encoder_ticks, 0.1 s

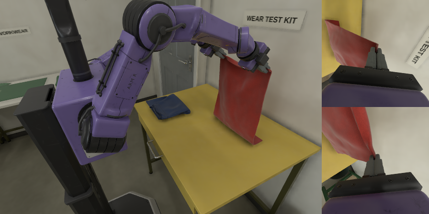R joints 154 4 11 85 -27 -24 126, 708 -200 1248, 79 0 -62, 62 0 79, 4. L joints 115 16 81 72 -89 -80 -5, 708 40 1250, 79 0 -61, 61 0 79, 6. Torso joints 801. Base. Camera 93 -627 1502, 30 79 -53, 91 -40 -8
3798,2088,2171,3013,1735,1778,3485,4,3356,2230,2970,2869,1037,1141,1996,6,801,0,0,2048

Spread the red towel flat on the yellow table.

3805,2044,2128,3014,1870,1803,3380,2,3356,2230,2970,2869,1036,1142,1996,8,802,0,0,2048
